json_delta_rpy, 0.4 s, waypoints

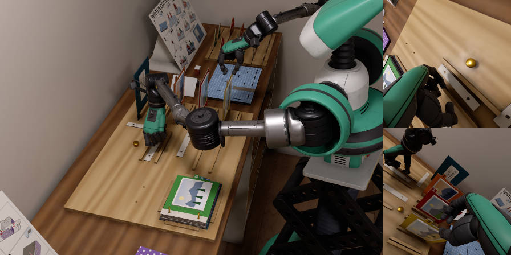R 448 -103 1039, 4 0 -100, 97 25 4, 14, tips 15 32 124, 24 62 125, 6 61 125, -10 40 66, -21 39 59. L 583 158 855, -13 -38 -92, 7 -93 37, 18, tips 17 -24 107, 17 -70 107, 6 -44 74, -10 -40 66, -22 -39 60. Base. Camera -208 1284 1923, 41 -69 -60, -86 -51 0

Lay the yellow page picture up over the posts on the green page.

{"right": {"position": {"x": -0.1, "y": 0.1, "z": 0.0}, "rotation": {"roll": 0.1, "pitch": -0.1, "yaw": 0.1}, "thumb": {"thumb_x": -0.7, "thumb_y": -0.4, "thumb_z": 0.0}, "index": {"index_x": 0.0, "index_y": -0.1, "index_z": 0.0}, "middle": {"middle_x": 0.0, "middle_y": 0.1, "middle_z": 0.0}, "ring": {"ring_x": 0.0, "ring_y": 0.0, "ring_z": 0.1}, "little": {"little_x": 0.5, "little_y": 0.1, "little_z": -0.7}}, "left": {"position": {"x": 13.1, "y": -11.5, "z": -2.8}, "rotation": {"roll": -0.6, "pitch": 1.0, "yaw": 7.9}, "thumb": {"thumb_x": 0.0, "thumb_y": -0.1, "thumb_z": 0.0}, "index": {"index_x": -0.1, "index_y": 0.0, "index_z": -0.1}, "middle": {"middle_x": 0.0, "middle_y": 0.0, "middle_z": 0.1}, "ring": {"ring_x": -0.1, "ring_y": -0.3, "ring_z": -0.4}, "little": {"little_x": 0.2, "little_y": 0.0, "little_z": 0.1}}, "base": {"forward": 0.0, "left": -0.1, "turn_left": 0.0}}
